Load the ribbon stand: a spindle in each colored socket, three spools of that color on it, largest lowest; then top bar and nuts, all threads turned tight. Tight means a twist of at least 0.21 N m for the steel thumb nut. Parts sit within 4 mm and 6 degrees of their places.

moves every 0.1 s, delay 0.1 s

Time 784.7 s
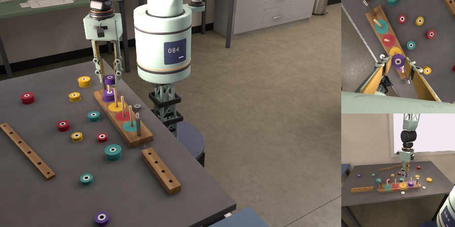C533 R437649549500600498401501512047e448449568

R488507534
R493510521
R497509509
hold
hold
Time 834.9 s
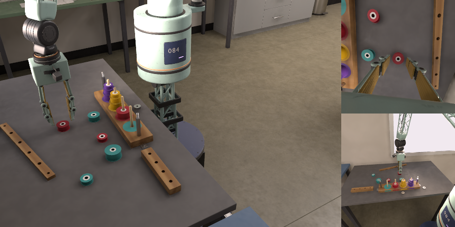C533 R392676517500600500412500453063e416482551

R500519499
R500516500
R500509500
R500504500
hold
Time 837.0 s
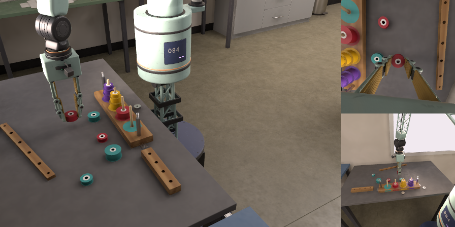C533 R404672519499600499412499453047e423477551

R543476507
R543475508
R543475508
R544475508
R544477507
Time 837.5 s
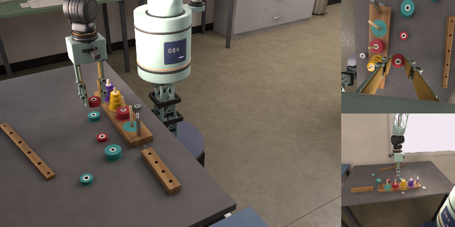C533 R429657523498600499412498453047e445460555

R544480507
R544484508
R538492507
R526501504
R513506502
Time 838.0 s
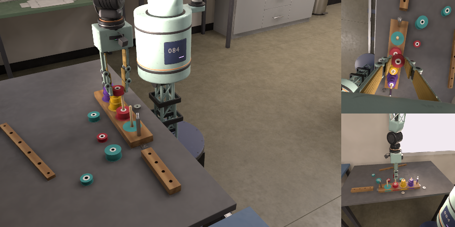C533 R449650526498600499412498453047e460453558

R505504500
hold
R499501500
hold
R500502500
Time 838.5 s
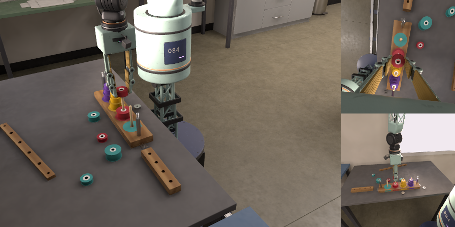C533 R451652527500600500412500453047e460454556

R500506500
R499513500
R499519499
R500525500
R500532500
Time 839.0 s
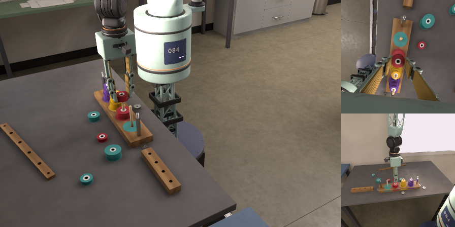C533 R451659526500600501412501453047e459458552

R500531500
R500521500
R501509501
hold
R500501500
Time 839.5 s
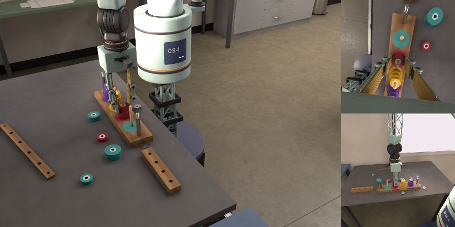C533 R451670527500600500412500453047e456468542

hold
hold
R500501500499500500515
hold
R500501500500500500500
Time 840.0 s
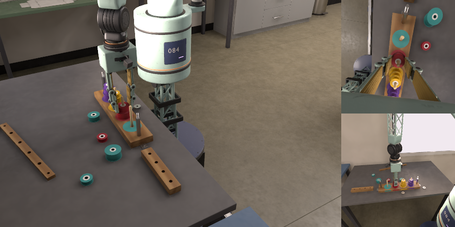C533 R451670527500600500412500453050e456468543

hold
hold
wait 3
R500490500500500500492
R500478499
R499465499
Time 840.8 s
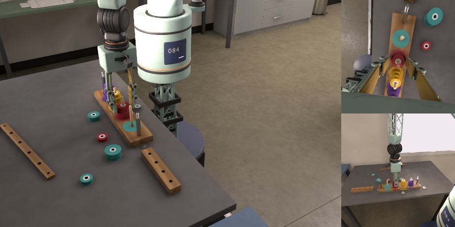C533 R451669526500600500412500453062e456467543

R496461495
R490469484
R483484472
R478506464
R477521463
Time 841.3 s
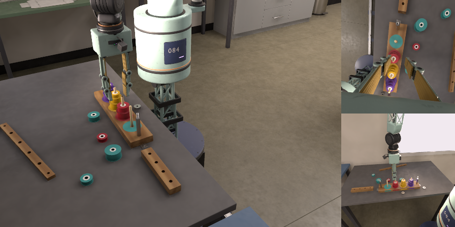C533 R447653520500600499412500453054e458456555

R479532465
R481537469
R483538474
R485536477
R490529484
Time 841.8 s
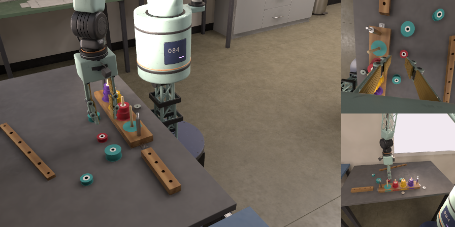C533 R436669502501600502412502453054e449474540

R495521491
R498511498
R500504500
hold
hold
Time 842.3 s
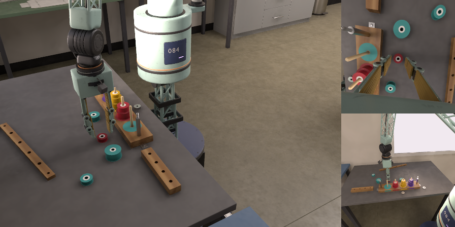C533 R433678498500600501412501453054e447482534

R500506500
R500512500
R500516499
R500514500
R500507500
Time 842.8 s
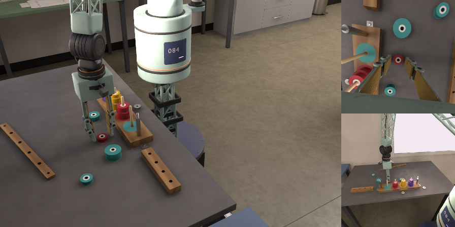C533 R433682498500600500412500453054e446486532

R500502500
hold
hold
R500500500500500500460
R500500500500500500460
R500500500500500500460
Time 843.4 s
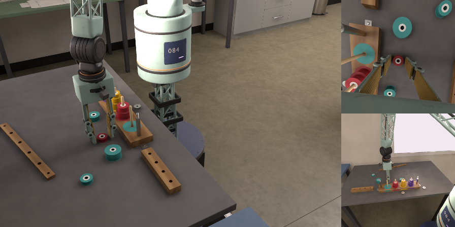C533 R433684498500600500412500453054e446487531

R500500500500500500460
R500500500500500500460
hold
R500499500
R500490501
R502480504
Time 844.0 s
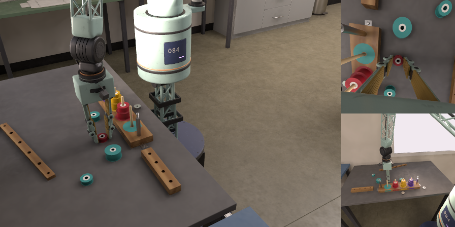C533 R433684498500600500412500453039e446487531

R507469512
R513463520
R516460525
R517460527
R517462528
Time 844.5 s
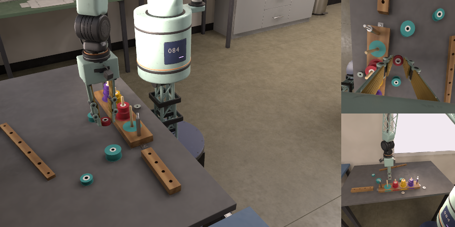C533 R438668505499600498412498453039e451471542

R518465530
R520472532
R521481533
R516494527
R510504517
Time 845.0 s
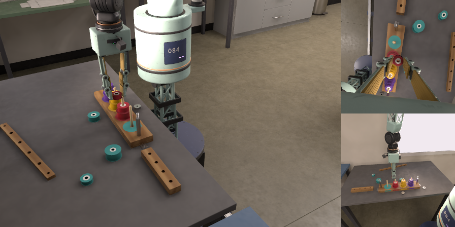C533 R448651522499600498412498453039e460453557

R504507508
hold
R500500500
hold
hold
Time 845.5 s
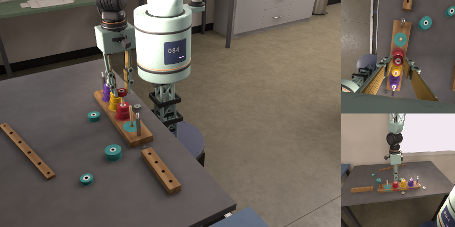C533 R451652527500600500412500453039e460454557

R500505499
R500511499
R500520499
R500526500
R500524500
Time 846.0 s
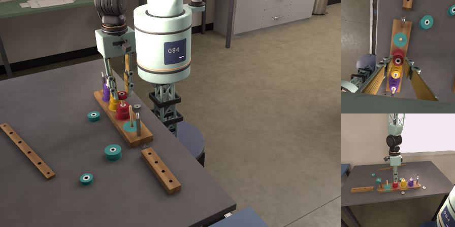C533 R451658526500600500412500453039e458460550

R500516501
R500507501
hold
hold
R500501500500500500514
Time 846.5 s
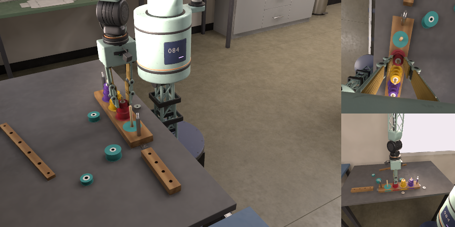C533 R451664526500600500412500453039e457464547

hold
hold
hold
hold
hold
R500490500500500500518
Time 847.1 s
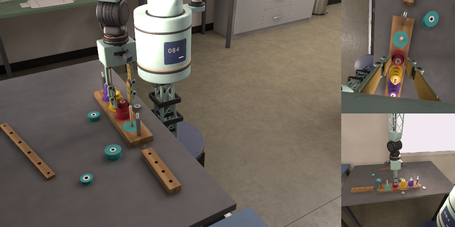C533 R451664526500600500412500453053e457464547

R500479498
R500471492
R499472482
R497481468
R496493456
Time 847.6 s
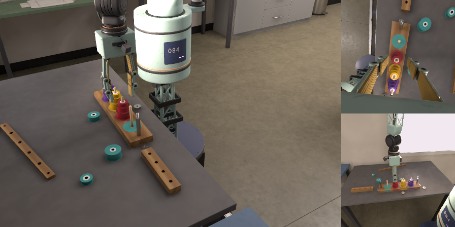C533 R451654523500600499412500453071e461456554

R496502449
R497504448
R497509450
R496517452
R496526456
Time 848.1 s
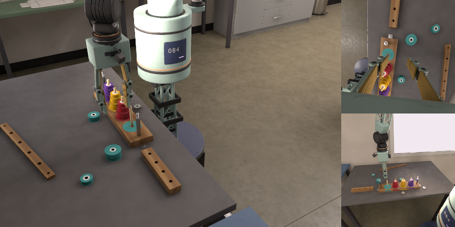C533 R449653497500600502412501453071e462463546

R497531460
R498534465
R499532470
R499527480
R499520489
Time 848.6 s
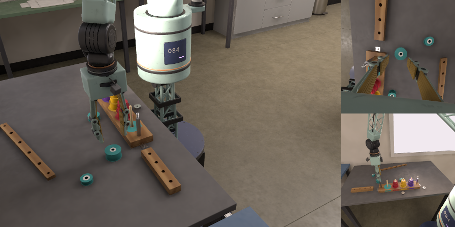C533 R447669477500600502412502453071e461481531

R500511496
hold
hold
hold
R500511501
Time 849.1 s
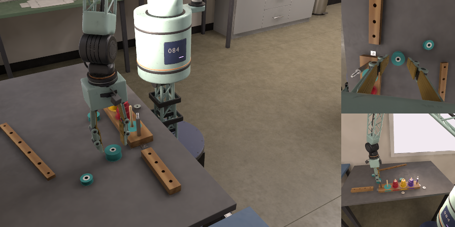C533 R447674474500600500412500453071e460486528

R500520501
R499525500
R500521500
R500512500
R500504500
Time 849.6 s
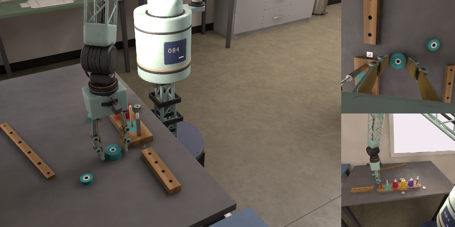C533 R447684474500600501412500453071e459493523

hold
hold
R500500500500500500460
R500500500500500500460
R500500500500500500460
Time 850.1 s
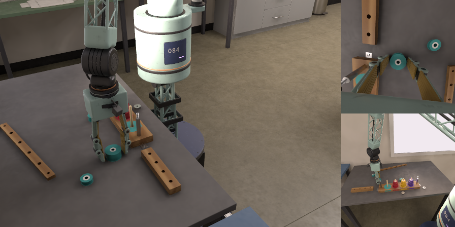C533 R447684474500600500412500453071e459493523

R500500500500500500460
R500500500500500500490
R500500500500500500490
R500499500500500500490
R500491501
R501481503
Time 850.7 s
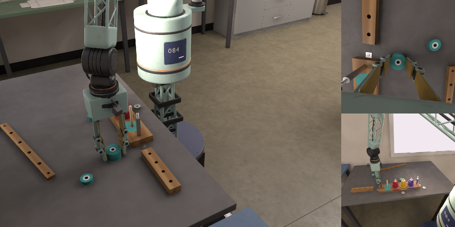C533 R447684474500600500412500453056e459493523

R504469510
R507462516
R508457521
R509457523
R509459524
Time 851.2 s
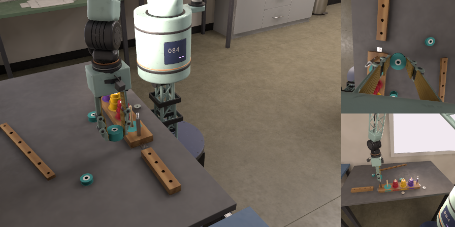C533 R450665481499600498412498453056e462477533

R510462526
R512472531
R514483536
R515493539
R515498538
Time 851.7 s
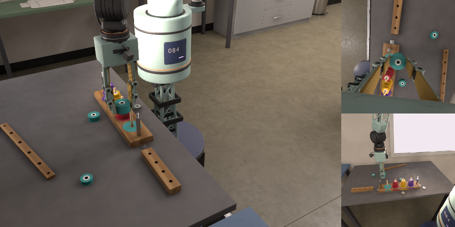C533 R456650498499600498412499453056e467459548

R511505529
R506509517
R502508507
R501503502
hold
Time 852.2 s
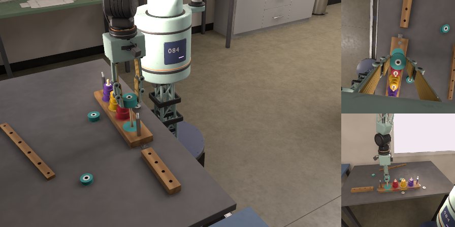C533 R460652509500600500412500453056e469457550

hold
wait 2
R500504499
R500509499
R500515499
R500520500
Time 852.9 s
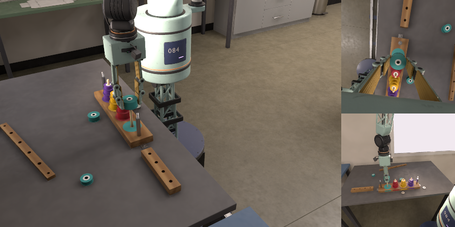C533 R460656509500600500412500453056e469460547

R500530500
R500537500
R500538500
R500532501
R500523501
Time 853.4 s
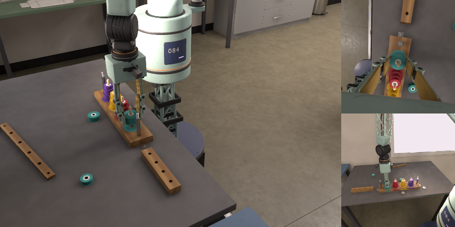C533 R460672509500600501412501453056e466472537

R500514501
hold
R500501500
hold
hold
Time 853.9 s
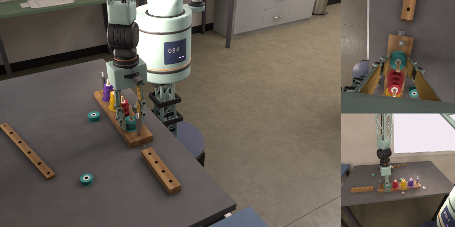C533 R460677509500600500412500453056e465477532

R500501500500500500515
hold
hold
R500500500
hold
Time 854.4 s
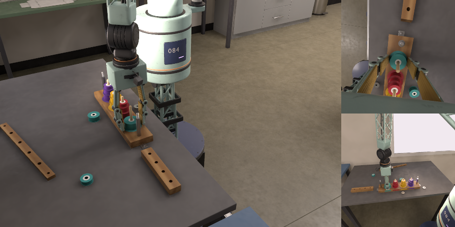C533 R460678509500600500412500453071e465477532

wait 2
R500489500500500500492
R500477500
R500462500
R499455500
R494454504
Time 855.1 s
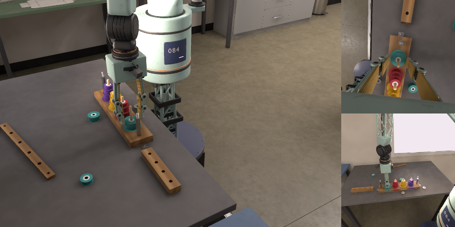C533 R460668509500600499412500453064e467469539

R486462508
R472478515
R461491522
R454500526
R454506526
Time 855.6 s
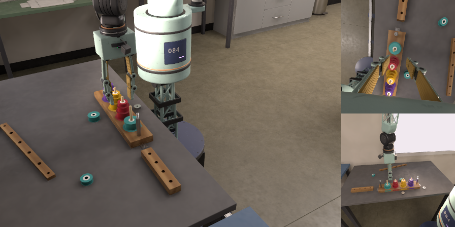C533 R449652515500600499412500453064e461456554

R456514525
R458522523
R462529521
R467533519
R476532513
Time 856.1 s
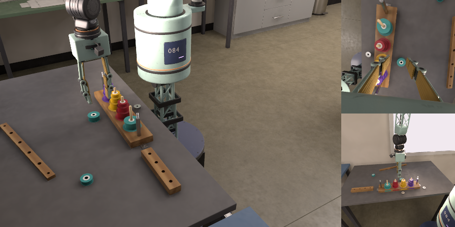C533 R426660528502600499412501453064e439462556

R486529509
R494525504
R498522501
R500513500
hold
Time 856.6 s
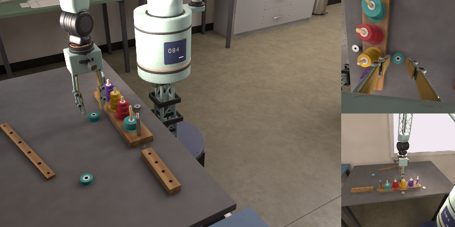C533 R419676532501600500412501453064e429475548

hold
hold
R500508500
R500516501
R500519500
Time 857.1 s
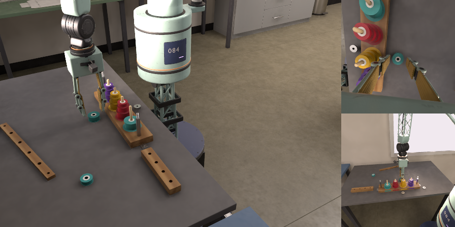C533 R419677532500600500412500453064e428476548

R500516500
R500509500
hold
R500500501
hold
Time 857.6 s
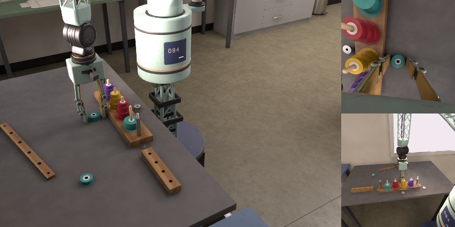C533 R419684532500600500412500453064e426482544

R500501500500500500460
R500500500500500500460
R500500500500500500460
R500500500500500500460
R500500500500500500490
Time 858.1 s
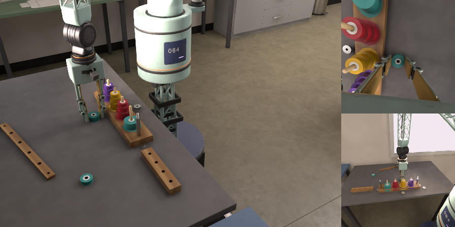C533 R419684532500600500412500453047e426482544

R500500500500500500490
R500498500500500500490
R501489499
R503479498
R510467495
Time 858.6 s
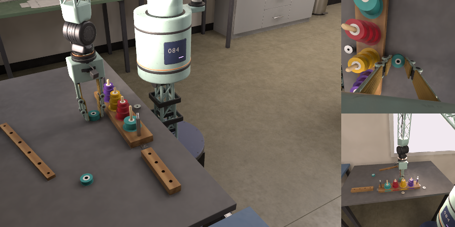C533 R419681532500600500412500453047e427481545

R518460490
R525457486
R529459484
R533464481
R536469479
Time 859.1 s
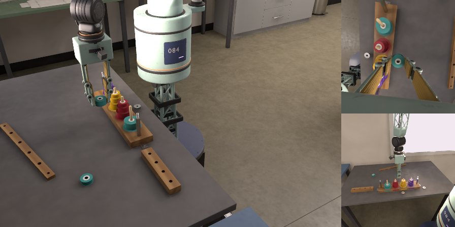C533 R433658525499600500412499453047e447460554

R540477476
R544485475
R544491475
R541495477
R531502482
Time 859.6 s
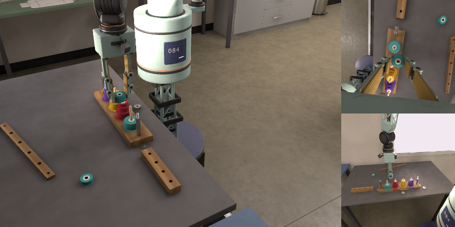C533 R453650513498600501412499453047e463455554

R520508489
R509507495
hold
R500500500
hold
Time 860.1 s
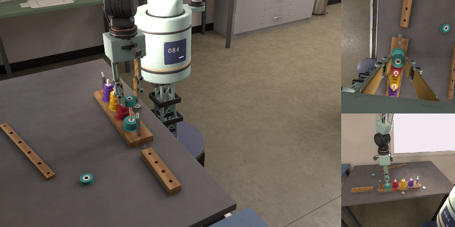C533 R460652509500600500412500453047e470457550

hold
hold
hold
R500500499
hold
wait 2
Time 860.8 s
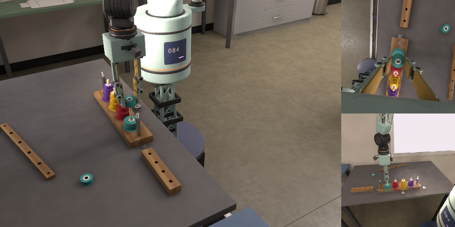C533 R460652509500600500412500453047e469457550

R500504501
R499510501
R499517500
R500522500
R500529500
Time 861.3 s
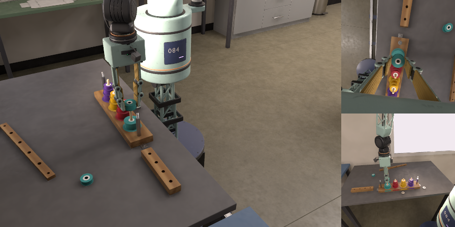C533 R460657509500600500412500453047e468460547

R500532500
R500525500
R500515500
R500505501
hold
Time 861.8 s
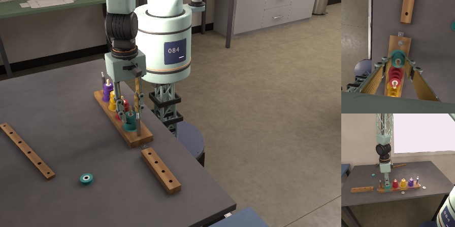C533 R460670509500600500412500453047e466471538

hold
hold
R500501500500500500515
hold
hold
